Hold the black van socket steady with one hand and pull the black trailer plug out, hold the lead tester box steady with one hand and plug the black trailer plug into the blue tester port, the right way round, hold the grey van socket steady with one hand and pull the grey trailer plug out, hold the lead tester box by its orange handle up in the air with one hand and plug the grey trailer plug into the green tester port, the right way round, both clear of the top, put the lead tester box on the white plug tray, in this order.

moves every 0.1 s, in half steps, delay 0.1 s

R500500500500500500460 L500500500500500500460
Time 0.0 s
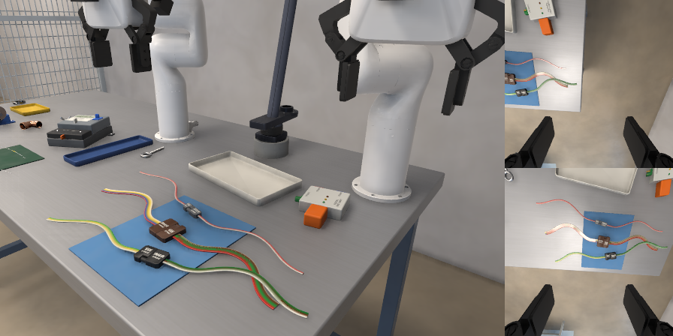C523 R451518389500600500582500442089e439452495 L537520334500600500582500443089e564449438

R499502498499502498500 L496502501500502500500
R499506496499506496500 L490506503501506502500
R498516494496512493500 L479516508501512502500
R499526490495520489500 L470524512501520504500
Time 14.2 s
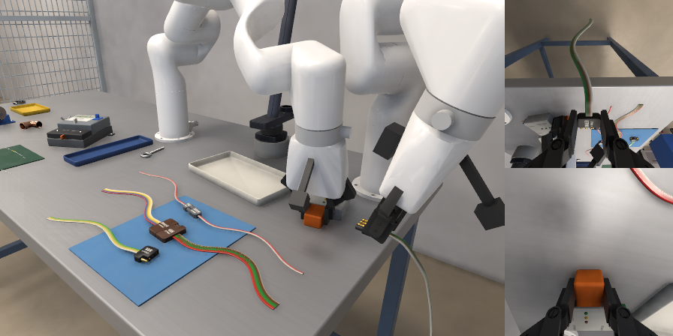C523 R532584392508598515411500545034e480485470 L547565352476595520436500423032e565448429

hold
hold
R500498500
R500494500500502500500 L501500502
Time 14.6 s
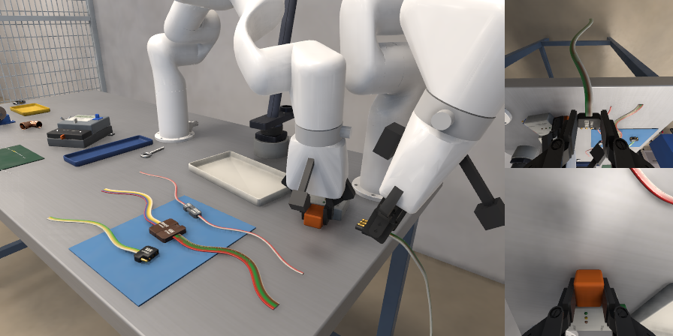C523 R532584392508598515411500545033e480485470 L547565352476595520436500423032e565448429

R498486501500506500500 L499502502
R496480499498516501500 L499506504
R491480498499528502500 L497508505
R486488502499540504500 L498508507
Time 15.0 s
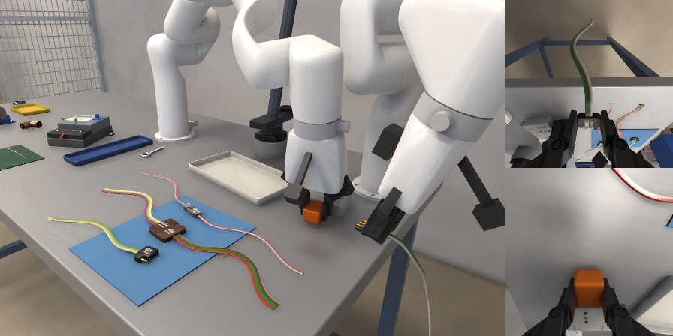C523 R531581392509599514415500552033e479483471 L547566353476595520436500423032e565448429

R484494500499548504500 L498508507
R484496500497550503500 L498510507
R482500501497550505500 L498510507
R484500500499552502500e508486521 L498510507
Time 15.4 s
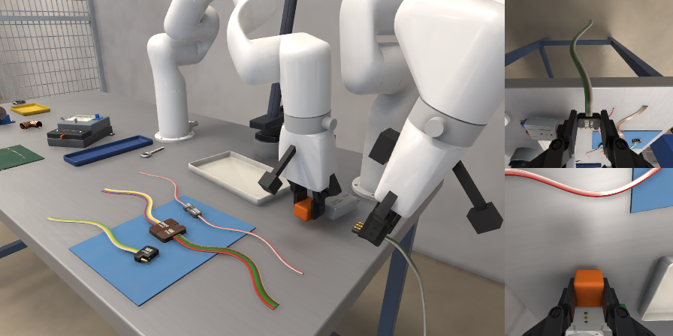C523 R527581392510599509437499578033e479479475 L546568354476595520436500423032e565448429

R483498498499554502500 L498510507
R481498499498552501500 L498510507499500498500
R482498501498552501500 L498510507
R482498501498552499500 L498510507
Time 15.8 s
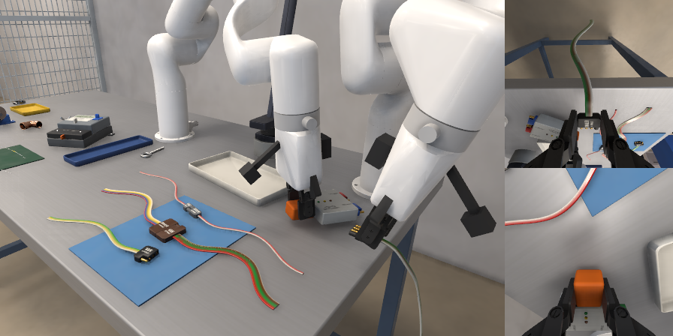C523 R524581392511599504471500596033e481476479 L546570356477595520436500423032e565448428

R482498501498552499500 L498510507
R482500501499552498500 L498508507
R484498500499552496500 L498508507
R482500501499552496500 L500510506
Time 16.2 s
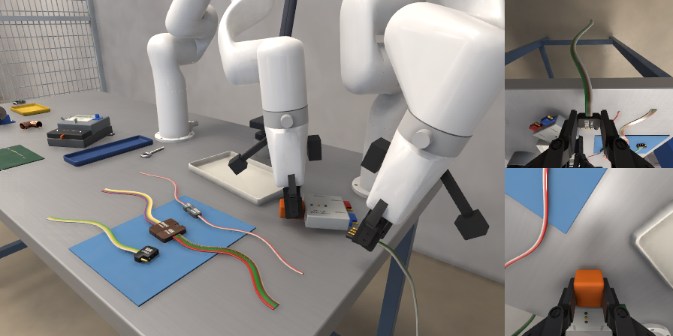C523 R520581392512599498509501600033e481474482 L545572357477595520436500423032e565448428

R482500501499552496500 L500510506
R484498500499552496500 L498510507
R484498500498550494500 L496512507
R485504500498544494500e510498514 L493518512
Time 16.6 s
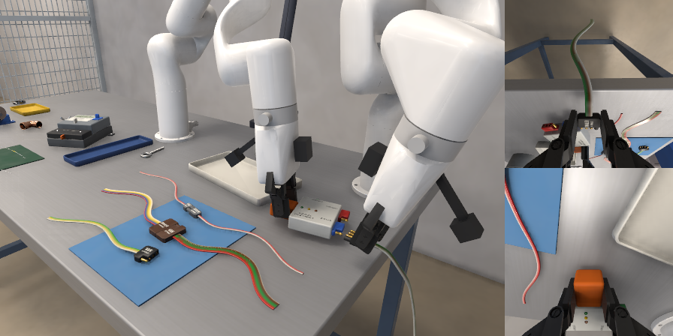C523 R516581392513599492550501587033e481471486 L545575359477595520436500423032e566448427

R487510499499534496500 L487524514
R494514502499520498500 L483530515
R496516501 L483530515500500500500
R500510500499502498500 L487524512
